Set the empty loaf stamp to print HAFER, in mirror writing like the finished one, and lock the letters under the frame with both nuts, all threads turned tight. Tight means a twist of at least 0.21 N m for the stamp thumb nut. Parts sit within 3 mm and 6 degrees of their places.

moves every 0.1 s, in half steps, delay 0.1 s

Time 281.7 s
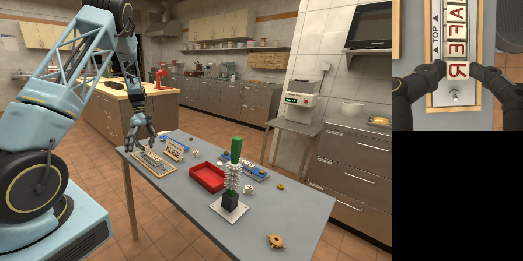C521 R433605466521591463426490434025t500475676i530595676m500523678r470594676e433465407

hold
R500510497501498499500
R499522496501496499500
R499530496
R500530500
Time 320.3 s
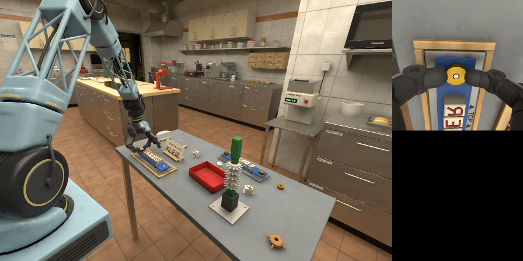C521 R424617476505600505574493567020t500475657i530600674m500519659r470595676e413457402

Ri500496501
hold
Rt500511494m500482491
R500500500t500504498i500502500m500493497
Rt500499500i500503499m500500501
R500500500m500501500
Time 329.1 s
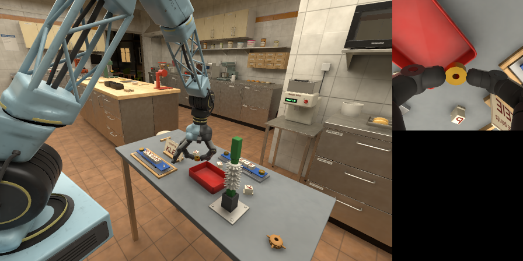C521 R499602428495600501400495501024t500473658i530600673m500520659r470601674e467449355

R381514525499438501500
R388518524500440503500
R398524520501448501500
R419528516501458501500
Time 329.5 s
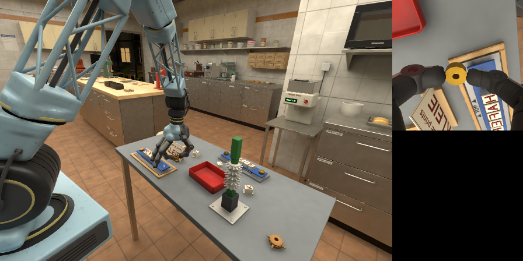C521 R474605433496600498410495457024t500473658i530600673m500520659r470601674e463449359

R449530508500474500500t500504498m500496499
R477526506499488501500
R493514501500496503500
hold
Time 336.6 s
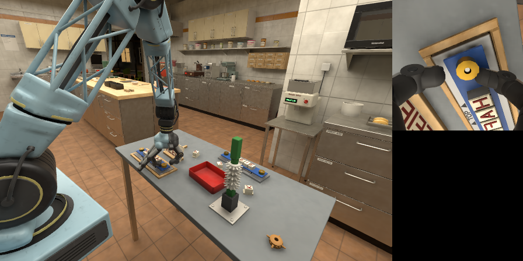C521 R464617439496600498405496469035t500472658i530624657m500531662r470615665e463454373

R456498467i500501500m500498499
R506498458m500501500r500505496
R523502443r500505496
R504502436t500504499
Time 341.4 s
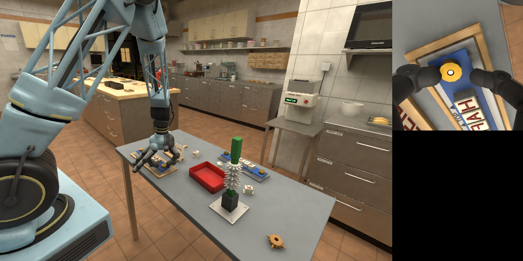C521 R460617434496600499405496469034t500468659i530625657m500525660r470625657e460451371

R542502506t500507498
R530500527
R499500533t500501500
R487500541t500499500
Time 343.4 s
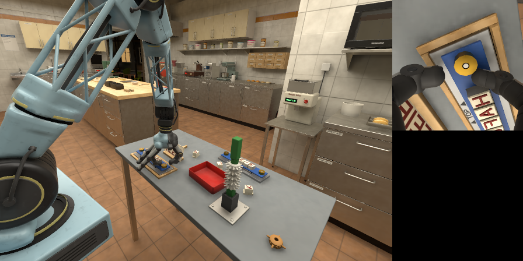C521 R462618439496600498405495469031t500472658i530625657m500527660r470625657e463454373

R504500465m500500501
R514500452
R510500448t500504499
R523500475t500506499
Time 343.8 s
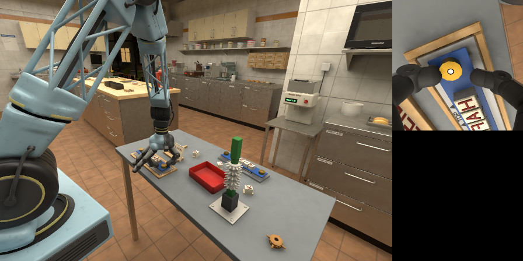C521 R460617434496600499405496468035t500468659i530625657m500525660r470625657e460452371

R542502506t500507498
R530502527t500504499
R499500533t500501500
R486498540t500499500m500498499
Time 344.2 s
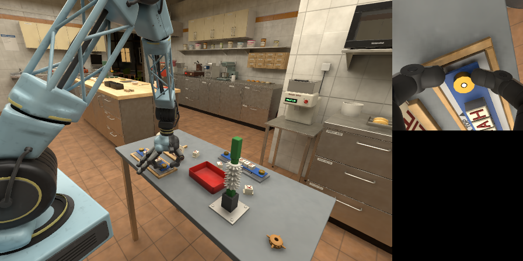C521 R466618433495600499405495469031t500473658i530625657m500528661r470625657e464453369

R492500542
R475502520m500496498
R453500493m500496498
R469498475m500499499
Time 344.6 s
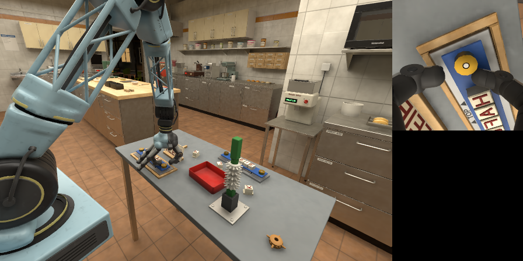C521 R462618439496600498405495469031t500472658i530625657m500526660r470625657e463454373

R503498466
R514502452m500501501
R508502446t500504499
R504500484t500506498
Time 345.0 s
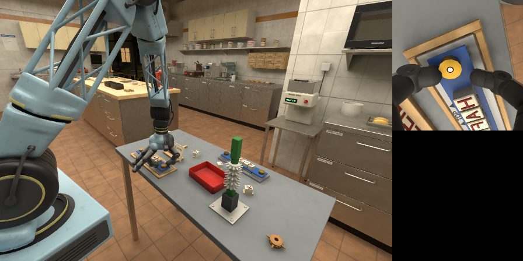C521 R460617434496600499405496468035t500467659i530625657m500525659r470625657e461452371

R508502523t500507498
R508502528t500507498
R504500513t500505498
hold
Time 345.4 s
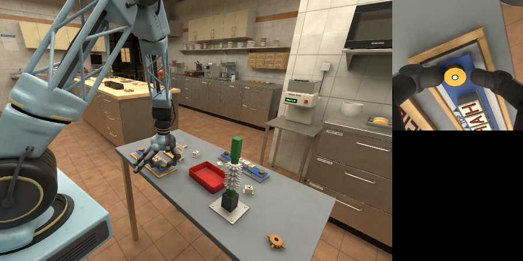C521 R462618435496600499405495469031t500472658i530625657m500526660r470625657e462453371

hold
R500500500499462501500
R500500500497428506500t500501500e537516492
R501500499499442504500
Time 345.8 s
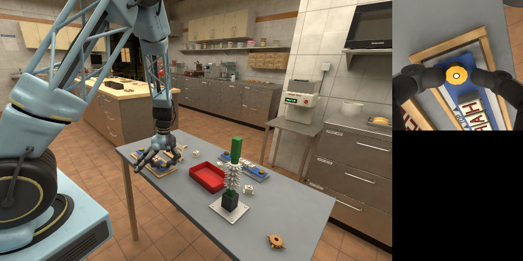C521 R462618435496600498408495460029t500474657i530625657m500526660r470625657e463453371

R500500500
Rt500499500
hold
Rm500498500
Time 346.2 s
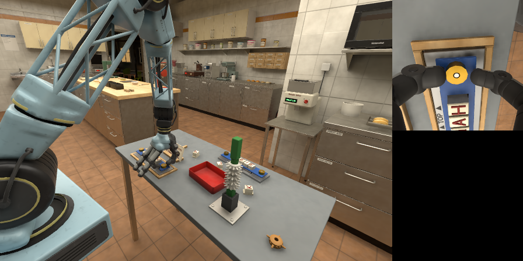C521 R462617435495600496422493438029t500474657i530625657m500526660r470625657e467455370

R500500500500500500500t500500501m500495500
Rm500495500
Rm500495500
Rm500499500
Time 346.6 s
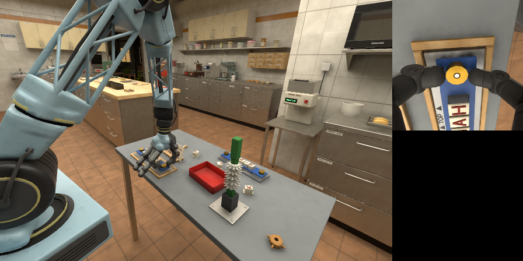C521 R462618435495600496422493438026t500473658i530625657m500523660r470625657e467455370

Rt500506497i500497502m500491495r500497503
Rt500512494i500494505m500482490r500493506
Rt500516492i500493506m500476486
R500500500500504500500i500492506r500492506
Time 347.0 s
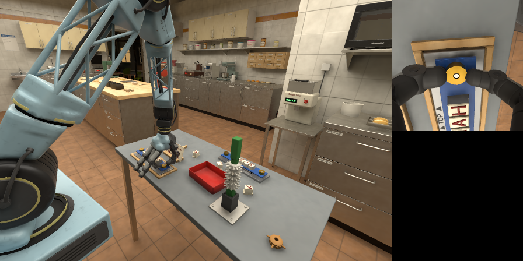C521 R462618435495600496421493438021t500475657i530621660m500519659r470621660e467455370

R500498500500528500500t500516492i500492506m500477487r500492506
R499500499500554500500i500492506r500492506
R499500499500568500500i500492505r500492505
R500502500500566500500i500492505r500492505
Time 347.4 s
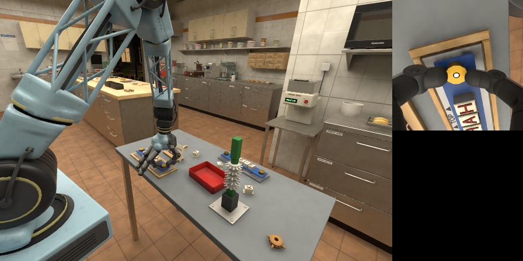C521 R462617435494600497409493460020t500476657i530612667m500519659r470612667e465454370

R500502500500544500500i500492505r500492505
Ri500492505r500492505
Ri500492505r500492504
hold
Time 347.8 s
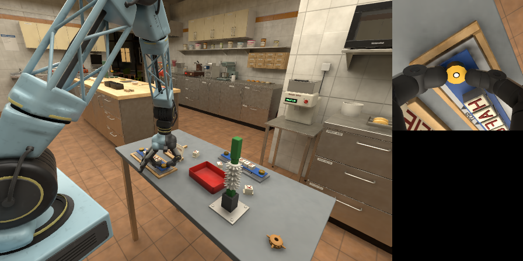C521 R462617435493600499402493484020t500476658i530602673m500519659r470602673e461452371

R500502500500506500500
R500502500500532500500i500499500m500477488r500496502
R500502500500554500500
R500502500500546500500
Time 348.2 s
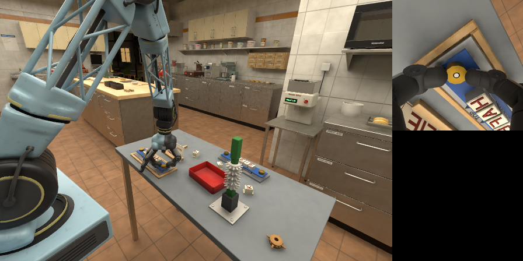C521 R462617435493600500400493497020t500476658i530598676m500519659r470597676e461452371

Ri500498500
hold
Ri500497501
hold
R499504499499504501500
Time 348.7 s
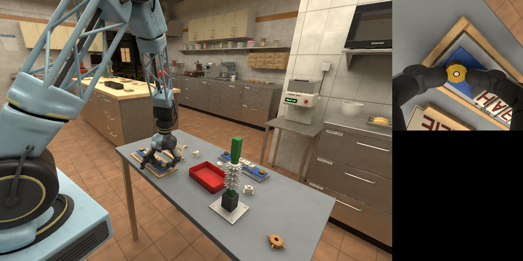C521 R462617435493600501401493511020t500476658i530595676m500519659r470595677e458451372

R499504499499506501500
hold
hold
R499504496500504500500
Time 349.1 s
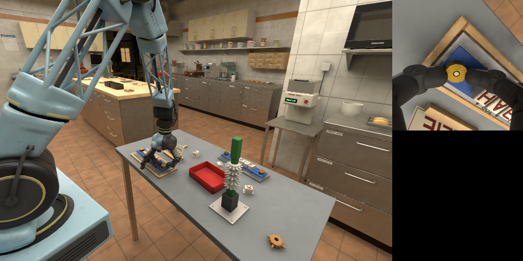C521 R462617435493600501401493514020t500476658i530594676m500519659r470595677e458451372

R499504496500506500500
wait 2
R499504499500502500500t500512493m500482491
Rt500504498m500493498
R499502499t500499500m500500501
R499502499500496500500m500501500
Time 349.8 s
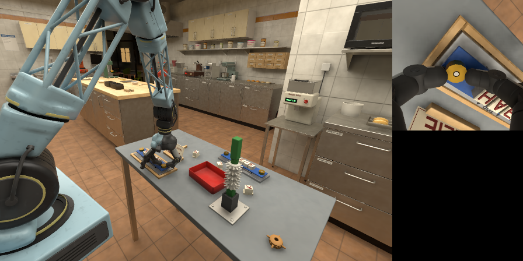C521 R462617435493600501402493516020t500475658i530594676m500519659r470595676e458451372

R500504497500470500500t500499500
R500504497499442499500t500499500m500502500
R499504499500426500500t500497500m500503500
R500504500500422500500t500495500m500504500
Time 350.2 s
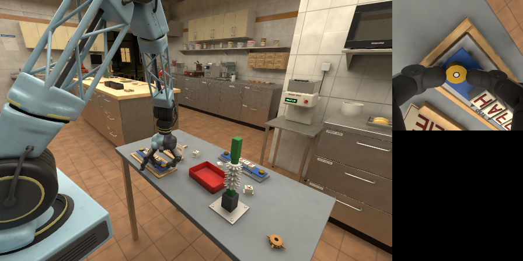C521 R462617435493600499401493489024t500474658i530594676m500521660r470595676e462452371

R501502499500422500500t500495500
R500500500500428500500t500497500i500506497m500503500r500506497
R499500499500454500500t500501500i500518491r500517491
Ri500520489r500519489
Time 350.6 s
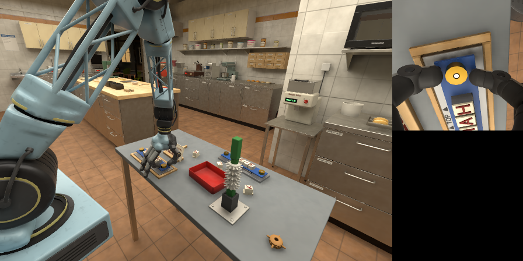C521 R462618434494600496420493441032t500469657i530597675m500525660r470598675e468455369

R500500500500498500500i500518488r500516490
Ri500512491r500512491
Rt500502501i500511491m500499501r500512490
Rt500505501m500496501
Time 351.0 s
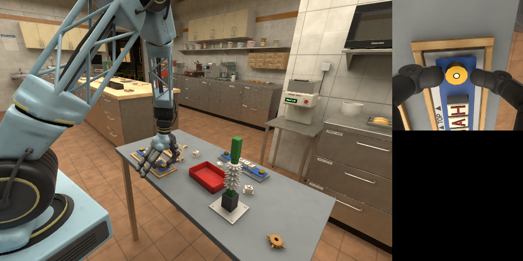C521 R462618435495600496422493438031t500471657i530617663m500526660r470616664e468455369

hold
Rt500505500m500495500
Rt500499500i500501499m500494500
Rt500502498i500499500m500494497r500499501
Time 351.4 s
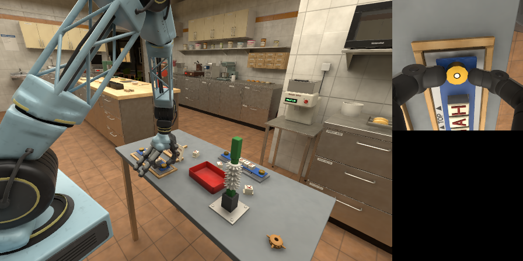C521 R462617435495600496422493438024t500475658i530624657m500522661r470625657e468455369

Rt500508495i500494505m500486492r500494505
Rt500514492i500493506m500478486r500493506
R500500500500504500500t500515492i500492506m500477486r500492506
R500498500500522500500t500516493i500492506m500476487r500492506
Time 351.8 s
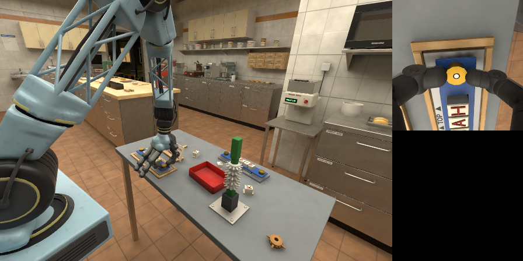C521 R462618434495600496421493438021t500475657i530619662m500519659r470619661e468455369

R500498500500542500500i500492506r500492506
R500500500500554500500t500516492i500492505r500492505
R500502500500558500500i500492505r500492505
R501502499500558500500i500492505r500492505
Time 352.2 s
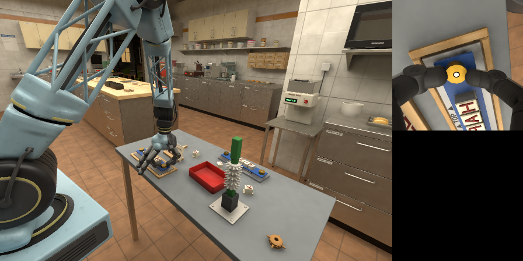C521 R462617435494600497407493464020t500475658i530609669m500519659r470610668e465454370

R500502500500554500500i500492505r500492505
R499504501500536500500i500492504r500492505
Ri500493504r500492504
Ri500494503
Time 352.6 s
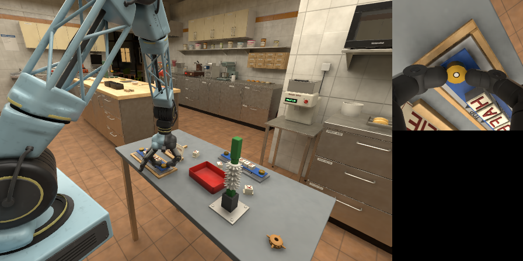C521 R462617435493600500400493493020t500476658i530600674m500519659r470601674e461452371

hold
Rr500497501
R500504500500504500500
R500504500500506500500
hold
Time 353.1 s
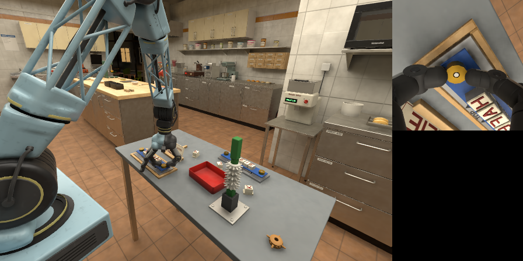C521 R462617435493600500400493493020t500476658i530595676m500519659r470595676e461452371

hold
R500504500500504500500
R500504500500506500500
hold
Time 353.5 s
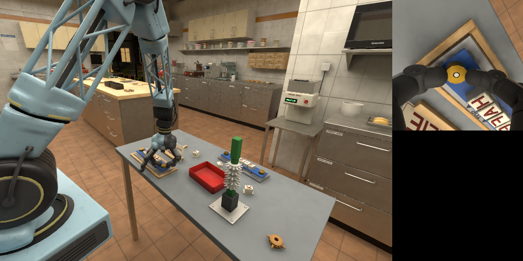C521 R462617435493600500400493495020t500476658i530595676m500519659r470594676e461452371

hold
Rt500512493m500482491
R499502501t500504498m500493498
Rt500499500m500499500
Rm500501500
R500500500t500499500
R500496500t500499500m500502500
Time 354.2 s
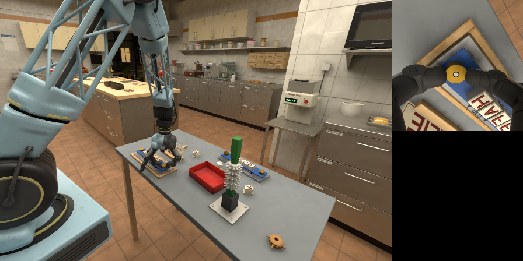C521 R462617435493600500400493496022t500474658i530595676m500519659r470594676e460452371

R499486499t500497500m500503500
R499476501t500493501i500510495m500508501r500510495
R496468504500498500500t500494500i500517491m500508501r500517491
R487466513499494501500i500517490r500517491
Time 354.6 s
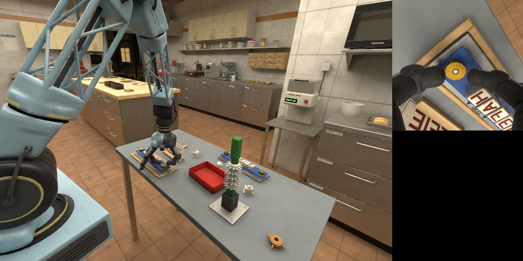C521 R462614435493600500400493497028t500472658i530597676m500523659r470596676e459450369

R467464535499482501500i500515490r500516489
R445466558500470500500i500511491r500514489
R428474575500460500500i500511491m500501500r500512491e480508540
R421486582500458500500e486518554
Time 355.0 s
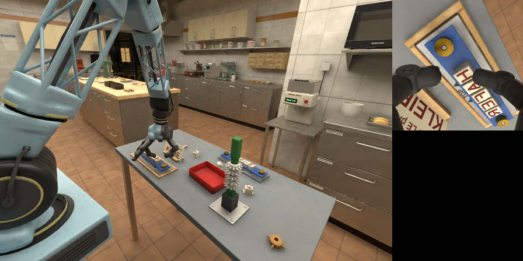C521 R455607441493600499401493485038t500468658i530617664m500529660r470616663e456449368

R419496586500456500500t500501500i500505496
R419502586500456500500
R418508585501458501500i500501499r500500499
R421518582501460501500
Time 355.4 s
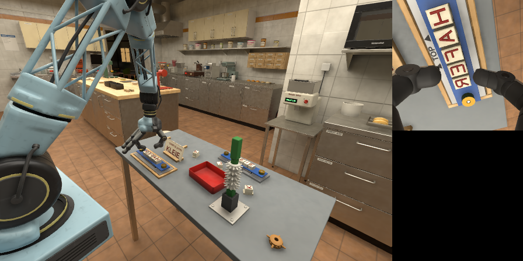C521 R439605459494600496411493455038t500468658i530625657m500529660r470624658e454454381

R434532569501464501500r500502498
R449542554500472500500r500503497
R472542531501484499500r500503497
R487532513503494500500r500505496
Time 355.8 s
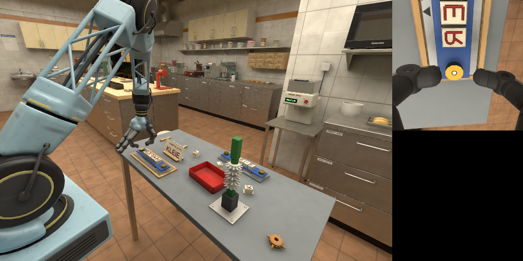C521 R425611473495600494425492434038t500468657i530624657m500529660r470621660e454464396

R499516501
R501506499r500505496
Rr500504496
Rr500502498
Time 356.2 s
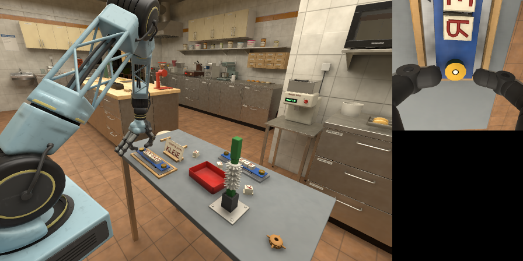C521 R423615475495600495427493432038t500468657i530625657m500529660r470623659e454466399

Rt500502500m500498500
R501506499t500505500m500495500
R501512501
R501512501m500495500
